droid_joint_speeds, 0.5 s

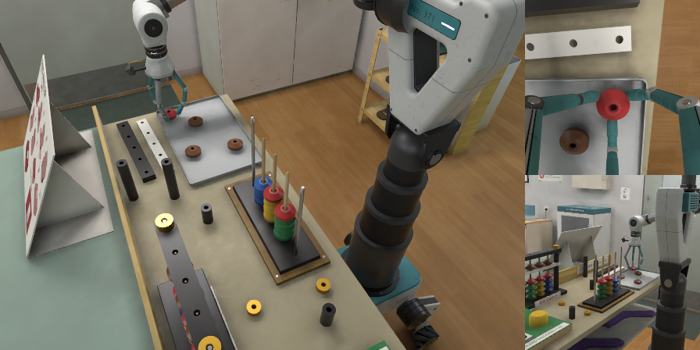R joints 71 81 -91 80 -90 69 -62, 450 -560 27, 0 0 -100, -50 -86 0, 40, tips 0 -26 199, 23 14 199, -23 13 199. Torso joints 363. Base. Camera 607 465 765, -30 -63 -71, -91 42 0

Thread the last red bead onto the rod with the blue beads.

[0.16, 0.11, 0.17, 0.59, -0.10, 0.34, 0.48, 0.86, 0.000, 0.000, 0.000, 0.000, 0.000, 0.000, 0.000, 0.000, 0.000, 0.000, 0.000, 0.000, 0.000]
